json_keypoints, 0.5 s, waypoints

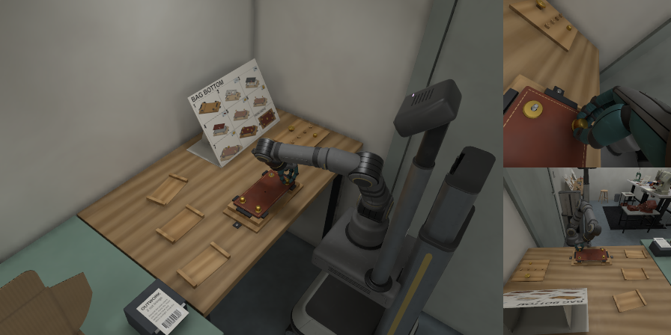R 358 100 55, 0 0 -100, -36 -93 0, 10, tips 12 28 104, 20 50 105, 5 50 105. Base. Camera -179 1008 1006, 46 -60 -65, -79 -62 1
{"arm": {"points": [358.1, 100.4, 174.6, 363.3, 114.1, 54.6, 352.5, 86.4, 54.7], "thumb": [12.1, 27.8, 103.9], "index": [20.4, 50.1, 105.1], "middle": [5.0, 50.2, 104.8]}, "base": [0.0, 0.0, 0.000]}

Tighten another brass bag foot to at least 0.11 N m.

{"arm": {"points": [357.0, 99.5, 176.5, 357.1, 118.2, 56.6, 358.2, 81.9, 56.5], "thumb": [12.1, 24.9, 104.0], "index": [20.2, 53.1, 105.2], "middle": [5.0, 54.0, 105.1]}}
